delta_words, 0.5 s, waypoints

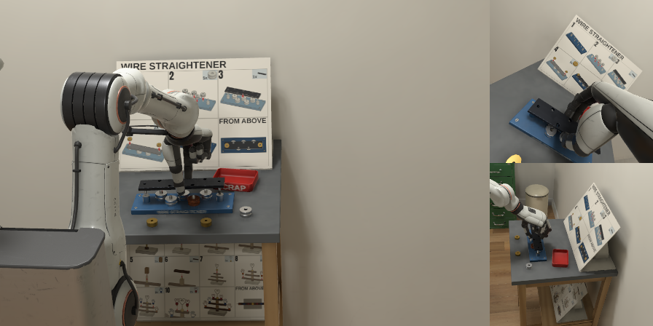R -196 922 1773, 0 100 7, 5 -7 100, 36, tips 21 36 176, 34 93 178, 9 94 178, -14 60 80, -31 59 73. Camera 994, -2 45 90, 100 4 0

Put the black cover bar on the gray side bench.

R left 2 up 9 near 38 tipaway 0 close 15t502525493i498487496m500489496r499501500l500500500
